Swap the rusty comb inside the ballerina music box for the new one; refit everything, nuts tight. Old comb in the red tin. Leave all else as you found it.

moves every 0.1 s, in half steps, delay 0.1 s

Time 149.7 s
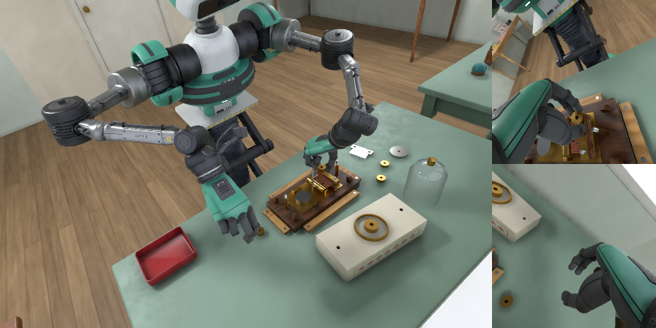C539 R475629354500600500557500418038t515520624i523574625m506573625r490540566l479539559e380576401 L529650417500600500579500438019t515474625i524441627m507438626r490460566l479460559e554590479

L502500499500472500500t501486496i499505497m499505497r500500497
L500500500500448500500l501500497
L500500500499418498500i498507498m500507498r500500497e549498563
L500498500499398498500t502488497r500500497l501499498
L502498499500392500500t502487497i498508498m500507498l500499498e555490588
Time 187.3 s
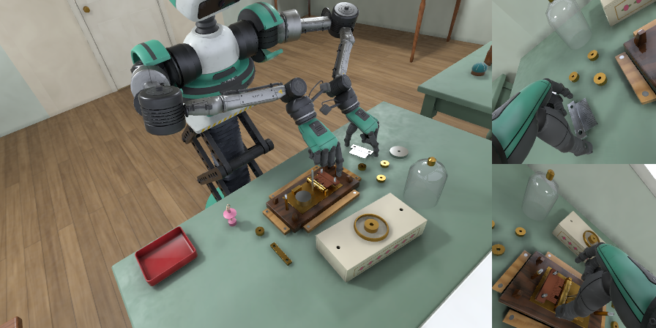C539 R532640410500600500557500418059t515497624i515597625m506544574r490540566l478539559e438577400 L568663447499600500428500570059t515503624i515402625m506456575r490460566l479461560e573590544

L500498500
hold
hold
Lt500497500i500504500
Lt500495501i500506501m500500499r500500499l500500499
L498502501t500498500i500503500m500501500l501500500
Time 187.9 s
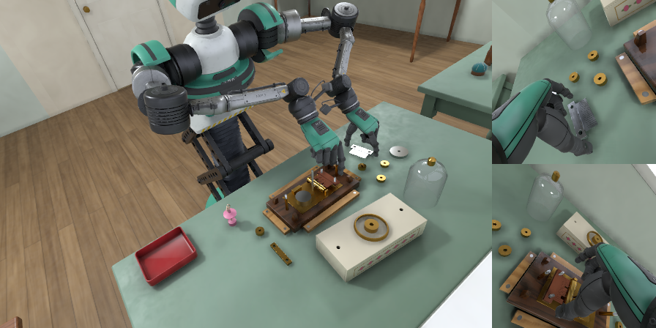C539 R533641412500600500557500418059t515497624i515597625m506544574r490540566l478539559e440577401 L568663447499600500428500570058t515503624i515403625m506456575r490460566l479461560e573590544

L498504501
L498506501
L500508500
L500510500m500499500
L500500500
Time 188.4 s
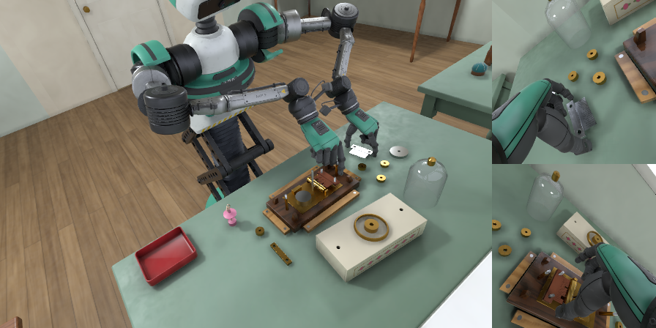C539 R533641412500600500557500418059t515497624i515597625m506544574r490540566l478539559e440577401 L568664447500600500428500570054t515501624i515407625m506457575r490460566l479461560e573590544

Lt500499500
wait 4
L500502500
L500504500
Li500499500
L498506501i500499501
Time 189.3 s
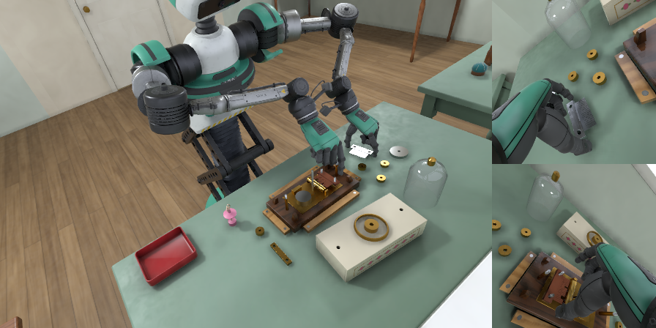C539 R533641412500600500557500418059t515497624i515597625m506544574r490540566l478539559e440577401 L568664447500600499428500570054t515501624i515407625m506456575r490460566l479461560e573590543

hold
hold
L500504500500500500500t500496501i500501500
L500502500t500494500i500502499
hold
Li500503500
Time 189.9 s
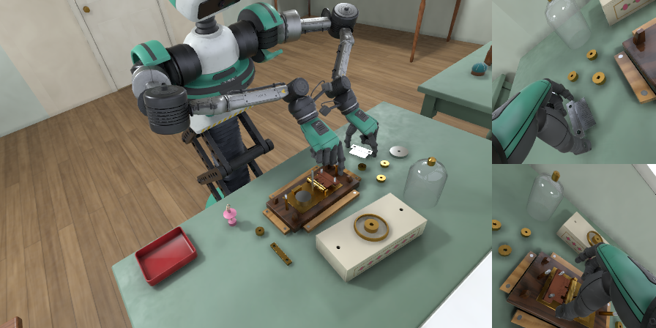C539 R533641412500600500557500418059t515497624i515597625m506544574r490540566l478539559e440577401 L568664447500600499428500570053t514500624i515407626m506456575r490460566l479461560e573590544

Lt500494500i500506500
Lt500494500
Lt500494500
L501498502t501496500
L506480505499502498500t501491501i501508501m500500498r500500499l500500499
L514454510499506498500t501486500i501514500m500500497r500500497l500500497
L528428519500510500500t500484500i501516500m500500497
R498502501 L544412530501514502500m500500497r500500497l501500497
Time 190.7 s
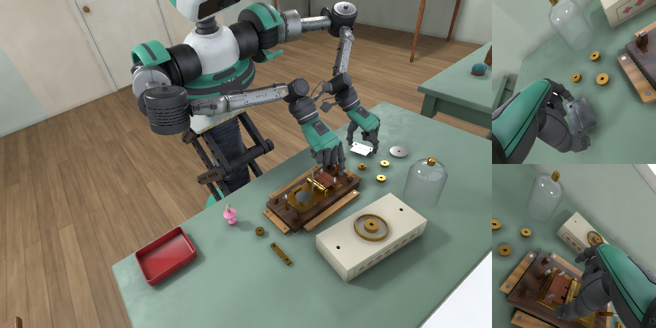C539 R533641412500600500557500418059t515497624i515597625m506544574r490540566l478539559e440577401 L569662447500600499429501570045t515494624i515411625m506456573r490460565l479461559e573589546

R498518501500498500500 L555406540500516500500m500500497r500500497l501499497
R500538503 L558408540500516500500m500500497
R500554503500498500500 L551418535501514502500m500500497r500500497l500500498
R500558500 L545430529501512502500m500500497l500500498
R500550500 L533448523502508499500m500500497r500499497l500500498
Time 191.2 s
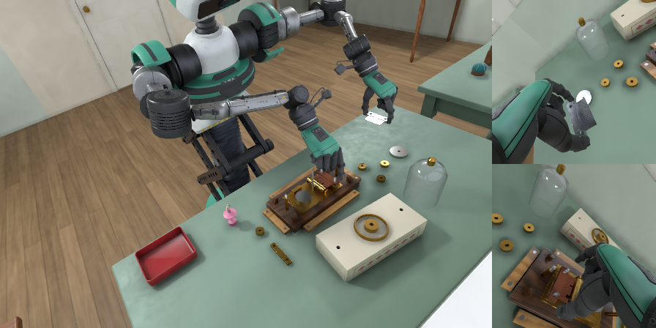C539 R533648412500600500558500419059t515497624i515597625m506544574r490540566l478539559e440581401 L582637457499600499439500580045t515494625i515412625m506456568r490460560l479460554e568584562

R500534500e504512502 L522464517502506499500
R498516501 L510482507m500500497l500499499
Lr499499499l500499499
L500500500
R499500498
